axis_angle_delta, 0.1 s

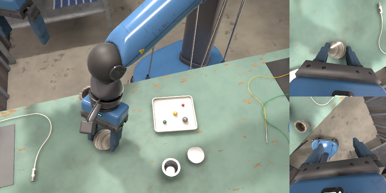R 598 -224 165, 1 0 -100, 28 -96 0, 94. L 688 46 21, 38 3 -93, 7 -100 0, 53. Camera 804 256 596, -41 -28 -87, -52 85 -3

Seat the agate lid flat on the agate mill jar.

right position: 0.0 0.0 0.0
left position: -0.1 -0.1 0.7; gripper: 4.3
